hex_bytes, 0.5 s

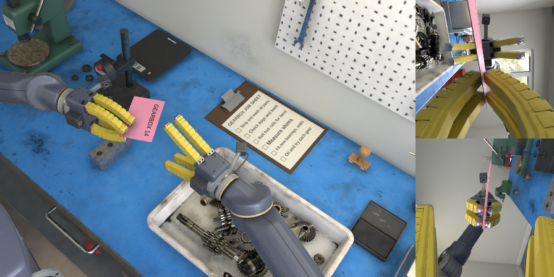R -33 802 624, -74 0 68, 0 100 1, 110. L -124 805 652, 89 -1 -46, 0 -100 1, 0. Camera 1063, 5 78 62, 100 -7 0

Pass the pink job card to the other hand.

81D8107FA7F582480D002800800800800800800FFF
